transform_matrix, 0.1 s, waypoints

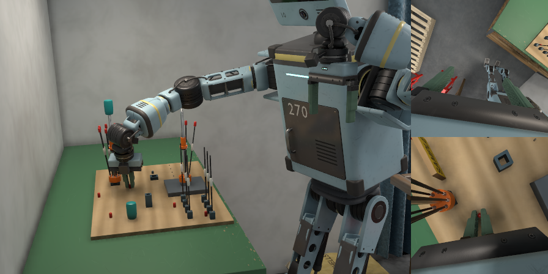R 557 -417 30, -18 -27 -94, -82 57 0, 8. L 322 333 378, 0 0 -100, 0 -100 0, 110. Base. Camera 1141 1167 625, -48 -84 -25, -86 50 -4
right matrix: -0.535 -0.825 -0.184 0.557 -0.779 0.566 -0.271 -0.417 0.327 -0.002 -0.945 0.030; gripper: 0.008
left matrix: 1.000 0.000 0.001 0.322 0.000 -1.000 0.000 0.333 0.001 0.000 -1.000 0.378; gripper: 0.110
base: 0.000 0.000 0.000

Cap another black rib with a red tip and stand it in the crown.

right matrix: -0.536 -0.825 -0.180 0.557 -0.778 0.565 -0.275 -0.417 0.328 -0.008 -0.945 0.031; gripper: 0.000
left matrix: 1.000 0.000 0.001 0.321 0.000 -1.000 -0.001 0.334 0.001 0.001 -1.000 0.377
